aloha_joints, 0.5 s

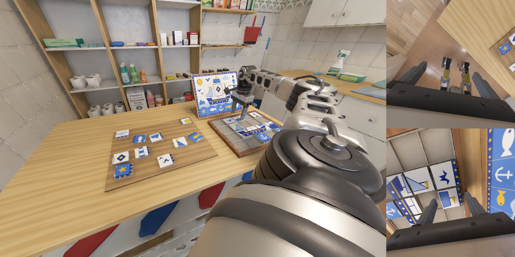R joints 93 93 -92 59 -90 91 -94, 283 -696 50, 1 0 -100, 87 -49 0, 66. L joints 128 39 -99 105 -58 98 -115, 376 145 246, 0 0 -100, 0 -100 0, 110. Torso joints 382. Base. Head -52 36. Camera 94 -69 391, 50 -64 -58, -78 -62 0
[2.238, 0.686, -1.722, 1.824, -1.005, 1.712, -2.001, 1.00, 1.628, 1.625, -1.611, 1.038, -1.578, 1.581, -1.645, 0.60, 0.382, 0.000, 0.000, 0.000, -0.902, 0.621]

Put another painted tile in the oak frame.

[2.238, 0.686, -1.722, 1.824, -1.005, 1.712, -2.001, 1.00, 1.608, 1.574, -1.548, 1.338, -1.523, 1.611, -1.283, 0.60, 0.382, 0.000, 0.000, 0.000, -0.902, 0.621]
